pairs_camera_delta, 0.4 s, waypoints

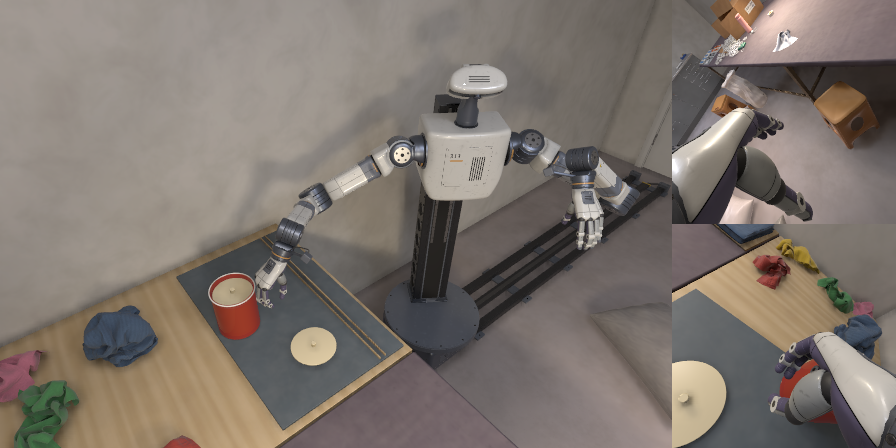R -184 232 1434, 11 79 61, -76 46 -46, 27, tips 15 26 124, 23 68 126, 6 68 125, -10 40 66, -21 39 59. L 716 27 1411, 2 78 62, -4 -62 78, 96, tips 15 12 123, 21 -106 124, 4 -106 125, -13 -107 122, -28 -104 102. Base. Camera 1253, -2 -78 -62

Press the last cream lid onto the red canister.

R: position x=+110 y=+113 z=+35 rotation rx=-0.1 ry=-8.7 rz=-0.7 grip=-1 thumb thumb_x=+0 thumb_y=+0 thumb_z=+0 index index_x=+0 index_y=+0 index_z=+0 middle middle_x=+0 middle_y=+0 middle_z=+0 ring ring_x=+0 ring_y=+0 ring_z=+0 little little_x=+1 little_y=+0 little_z=-1 | L: position x=+0 y=+0 z=+0 | base forward=+0 left=+0 turn_left=+0.0
